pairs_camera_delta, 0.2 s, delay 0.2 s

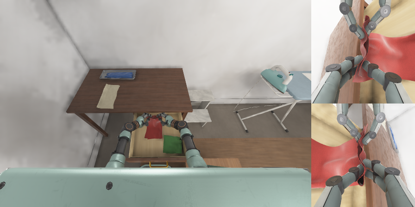R 29 113 862, -66 -20 72, -1 -96 -28, 0, tips 0 -4 146, 12 7 148, -12 8 146. L -54 114 861, 55 -23 80, 1 96 28, 0, tips 0 6 146, 12 -8 148, -12 -12 147. Base. Head 0 55. Camera 1600, 0 -57 -82

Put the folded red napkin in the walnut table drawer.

R: position x=-1 y=-11 z=+26 rotation rx=-1.2 ry=+1.9 rz=+0.6 thumb thumb_x=+0 thumb_y=+18 thumb_z=-10 index index_x=+0 index_y=-16 index_z=-7 middle middle_x=+0 middle_y=-12 middle_z=-5 | L: position x=+0 y=-12 z=+26 rotation rx=-1.0 ry=-1.8 rz=-0.3 thumb thumb_x=+0 thumb_y=-18 thumb_z=-10 index index_x=+0 index_y=+16 index_z=-7 middle middle_x=+0 middle_y=+15 middle_z=-6 | head pan=+0.1 tilt=+0.0
